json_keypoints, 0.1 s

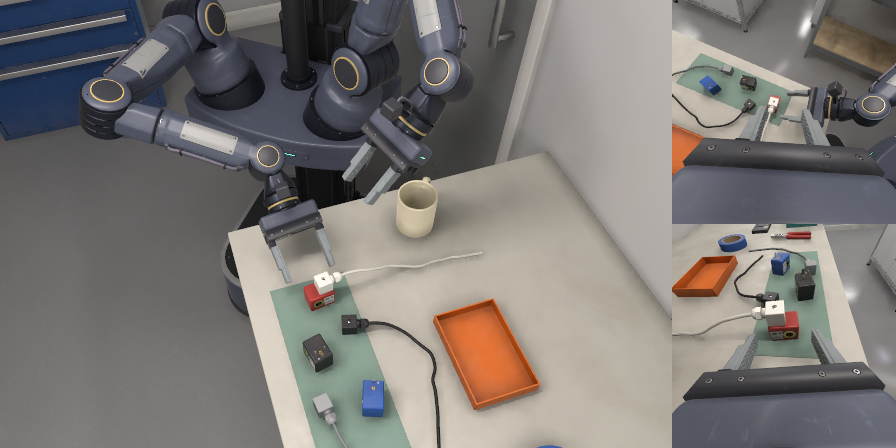R 465 240 48, 59 63 -50, 73 -69 0, 78. L 401 320 250, 57 -42 -71, -54 -84 7, 50. Camera 1063 558 1048, -56 -24 -79, -37 93 -2
{"right": {"points": [394.2, 164.5, 108.3, 429.8, 273.8, 48.5, 501.2, 206.7, 48.5]}, "left": {"points": [332.9, 370.0, 335.6, 382.1, 290.3, 252.8, 419.8, 349.3, 248.1]}}

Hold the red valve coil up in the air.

{"right": {"points": [394.3, 164.4, 108.3, 429.9, 273.7, 48.6, 501.3, 206.5, 48.6]}, "left": {"points": [333.0, 370.0, 335.5, 382.1, 290.1, 252.8, 419.8, 349.1, 248.0]}}
